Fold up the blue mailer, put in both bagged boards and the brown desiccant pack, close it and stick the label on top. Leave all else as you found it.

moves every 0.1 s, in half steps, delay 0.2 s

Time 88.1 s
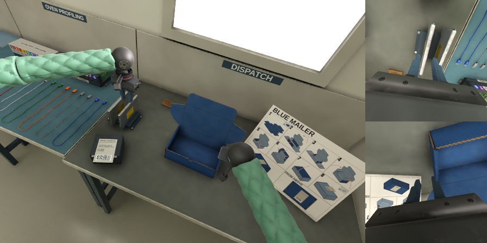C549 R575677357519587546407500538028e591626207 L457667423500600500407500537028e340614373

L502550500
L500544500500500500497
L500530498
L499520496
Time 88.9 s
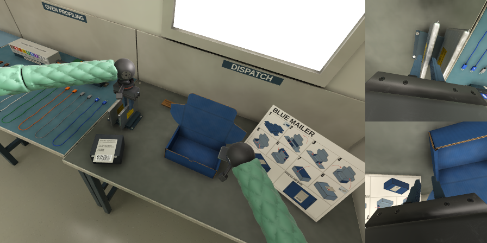C549 R574677357519586546407500538028e591626207 L458679423500600500407500537022e341619371

L500498498500500500497
hold
L500496498500500500497
hold
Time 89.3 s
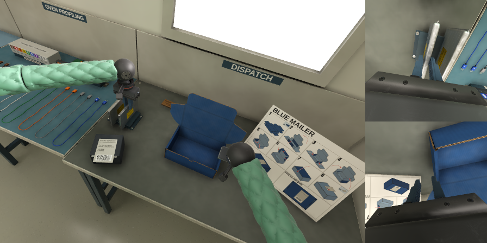C549 R575677357519587546407500538028e591626207 L458679423500600500407500537016e341619371

L500496498500500500497
hold
L500498498500500500497
hold
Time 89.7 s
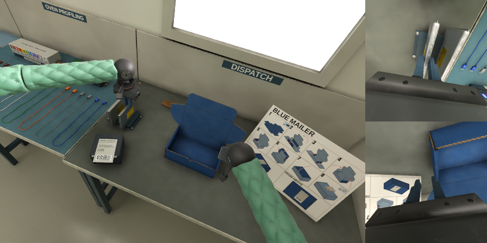C549 R575677357519587546407500538028e591626207 L458679423500600500407500537011e341619371

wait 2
L499452496
L504408491502504500500
L522400469507520503500e521468522
L540420440509536504500e533474522
L552436426509540504500
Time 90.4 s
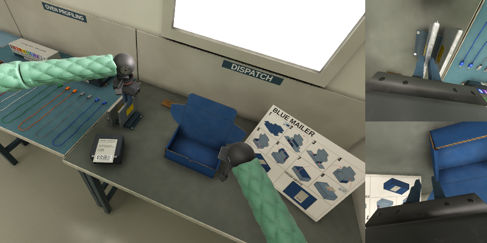C549 R574677357519587546407500538028e591626207 L460665421500600502410499543011e341614373

L555442425509540504500
L559444420511540506500
L559448422511538506500
L563452423511540504500
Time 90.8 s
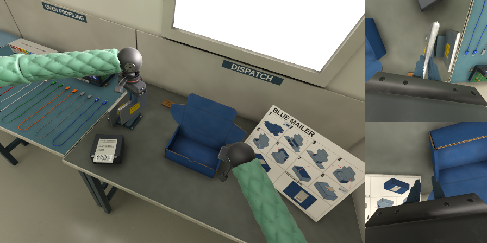C549 R575677357519587546407500538028e591626207 L470654407498600509424493565011e348611376

L568458424509542504500e573486517
L575466429511544504500
L584474435511546506500
L592488442511548506500
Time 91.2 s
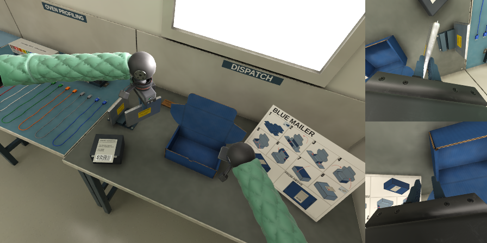C549 R575677357519587546407500538028e591626207 L484645391499598518447484583011e361608380

L596498451511548506500
L599510458511546504500
L600518468511544504500
L601526476513546503500e595492494
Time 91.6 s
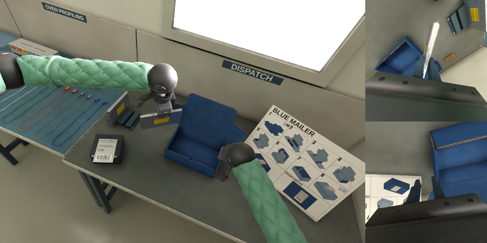C549 R575677357519587546407500538028e591626207 L504644379502597526480475595011e381607381

L601530483513544503500e592492491
L597534485511542504500e589494487
L591536487511542504500
L572532493509538502500
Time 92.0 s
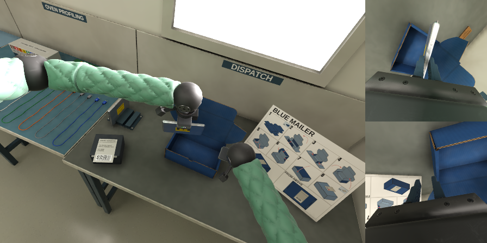C549 R575677357519586546407500538028e591626207 L527650375509594533512466593011e400605379

L549528498506528501500
L521516502504514499500
hold
hold
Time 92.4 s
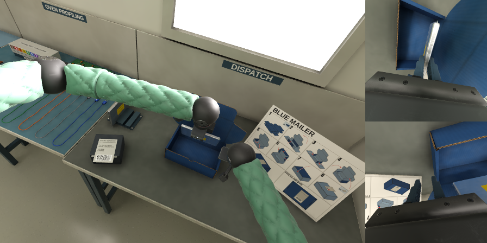C549 R575677357519587546407500538028e591626207 L541658373515592535535462585011e408605377

L496496499500500500500
L498502500
L502524510
L504550520
